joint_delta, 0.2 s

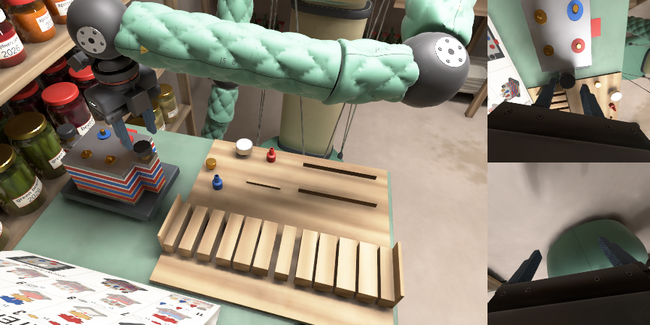R joints 23 -4 126 27 105 47 9, 267 -297 197, -36 34 -87, -87 -46 18, 110. L joints 66 6 -71 83 63 -102 143, 774 -194 1026, 0 1 -100, -95 30 1, 46. Torso joints 818. Base. Camera 1115 157 1441, -62 -25 -74, -37 93 -1

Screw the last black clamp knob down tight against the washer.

R500500500501500500500500 L497499501496496505504500 B500500500
